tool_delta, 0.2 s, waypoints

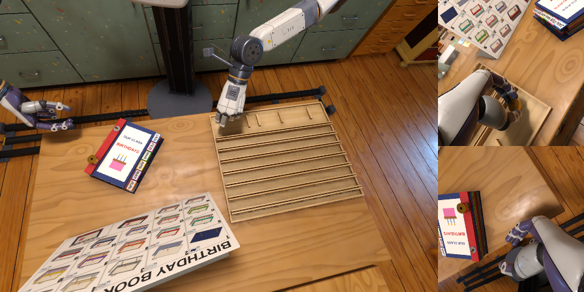R -417 555 323, 87 43 25, -30 85 -42, 36, tips 15 22 125, 24 73 126, 6 72 125, -10 40 67, -21 39 60. L 60 586 361, 0 100 0, 29 0 96, 18, tips 15 -31 124, 24 -64 125, 7 -63 125, -10 -41 56, -22 -41 51. Base. Camera 656, 7 92 40, 100 -8 0

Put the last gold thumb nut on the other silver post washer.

R499500500499500500501t500500500i500500499m500500500l500500500 L611449446501500501485t501486496i499506499m499508497r500498499l500500500 B500500500
